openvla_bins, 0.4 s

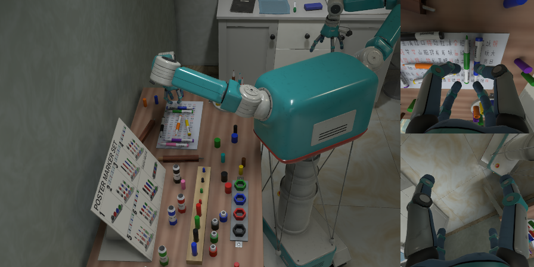R 593 -399 1913, 4 73 68, -99 10 -6, 126, tips 0 -73 123, 72 0 123, 0 72 123, -72 0 123. L -117 -159 1901, 12 74 66, -64 -45 62, 34, tips 0 24 124, 24 0 123, 0 -23 123, -24 0 123. Base. Camera 1259, -4 -73 -68

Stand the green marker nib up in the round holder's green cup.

128 128 128 128 128 128 255 128 128 128 128 128 128 128 128 128 128 128 128 127 132 131 131 130 132 68 128 128 128 128 128 128 128 128 128 128 128 128 128 128 128
